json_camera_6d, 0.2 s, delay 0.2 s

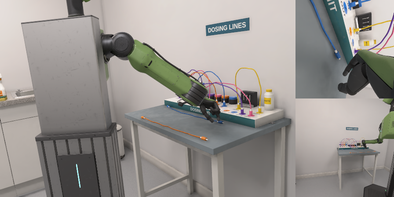R 338 105 1248, 33 80 -49, 92 -15 37, 12, tips 15 28 124, 15 66 125, 6 44 74, -10 40 66. Base. Camera 1220, -9 -98 -19
{"arm": {"position": [0.338, 0.105, 1.248], "rotation": [-0.223, 0.574, 0.788, 0.917, -0.151, 0.370], "gripper": 0.012, "thumb": [0.015, 0.028, 0.124], "index": [0.015, 0.066, 0.125], "middle": [0.006, 0.044, 0.074], "ring": [-0.010, 0.040, 0.066]}, "base": [0.000, 0.000, 0.000]}

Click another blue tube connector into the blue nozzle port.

{"arm": {"position": [0.359, 0.100, 1.292], "rotation": [-0.300, 0.506, 0.809, 0.881, -0.179, 0.439], "gripper": 0.011, "thumb": [0.015, 0.028, 0.124], "index": [0.015, 0.066, 0.125], "middle": [0.006, 0.044, 0.074], "ring": [-0.010, 0.040, 0.066]}, "base": [0.000, 0.000, 0.000]}
